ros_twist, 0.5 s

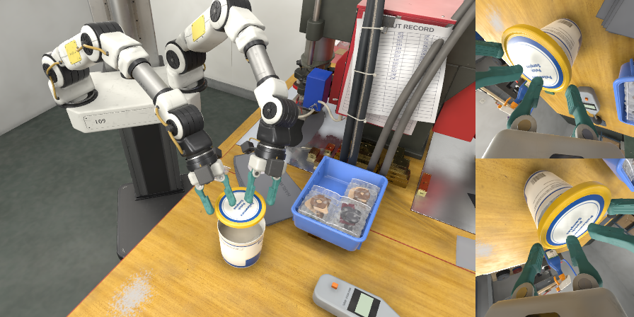R 615 174 162, 55 25 -79, 5 94 33, 36. L 620 264 162, 45 -32 -83, 5 94 -34, 36. Camera 1123 88 737, -73 18 -65, 24 97 0

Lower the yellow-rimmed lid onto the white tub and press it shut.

right_twist: {linear: {x: 0.039, y: -0.003, z: -0.038}, angular: {x: 0.00, y: 0.00, z: 0.00}}
right_gripper: {position: 0.035}
left_twist: {linear: {x: 0.039, y: -0.003, z: -0.038}, angular: {x: 0.01, y: -0.01, z: 0.01}}
left_gripper: {position: 0.035}
